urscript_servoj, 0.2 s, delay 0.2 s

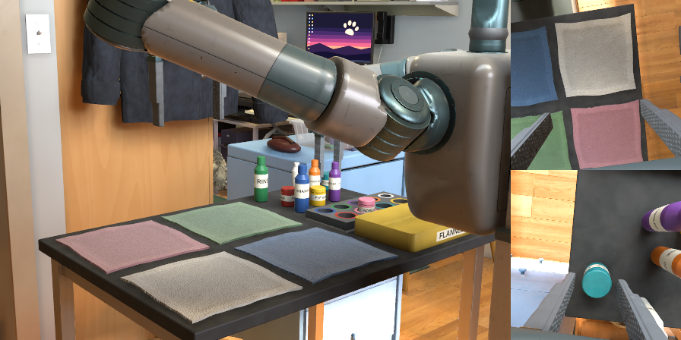R joints 94 34 -106 58 -80 80 -156, 766 -352 815, 0 0 -100, 3 100 0, 60. L joints 136 59 -112 116 118 -97 54, 473 340 1073, 0 0 -100, 0 100 0, 128. Torso joints 595. Base. Camera -639 1108 1274, 75 -63 -22, -64 -77 1
servoj([1.6394, 0.5932, -1.8445, 1.0125, -1.3928, 1.3990, -2.7166]) # right
rq_move(135) # right
servoj([2.3693, 1.0339, -1.9473, 2.0255, 2.0602, -1.6921, 0.9457]) # left
rq_move(0) # left
set_torso([0.595])
set_base([0.000, 0.000, 0.0000])

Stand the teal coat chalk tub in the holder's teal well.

servoj([1.6130, 0.5918, -1.8439, 1.0111, -1.4045, 1.3687, -2.7143]) # right
